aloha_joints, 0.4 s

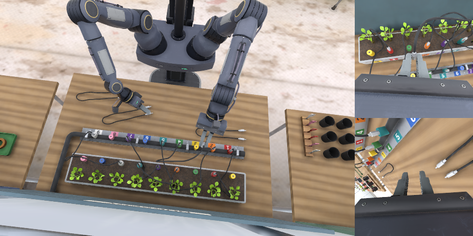R joints 18 38 13 108 26 30 -2, 480 -118 914, 17 63 -76, -45 -63 -63, 24. L joints -10 32 -4 80 -19 31 1, 668 166 1103, 63 -15 -76, -23 -97 0, 10. Torso joints 542. Base. Camera 891 38 1957, -35 1 -94, -10 99 5
[-0.182, 0.561, -0.069, 1.394, -0.337, 0.540, 0.011, 0.09, 0.321, 0.668, 0.226, 1.880, 0.456, 0.524, -0.033, 0.22, 0.542, 0.000, 0.000, 0.000]

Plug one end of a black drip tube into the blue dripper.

[-0.053, 0.779, 0.012, 1.253, -0.307, 0.421, -0.122, 0.00, 0.278, 0.725, 0.007, 1.730, 0.437, 0.907, 0.364, 0.24, 0.541, 0.000, 0.000, 0.000]
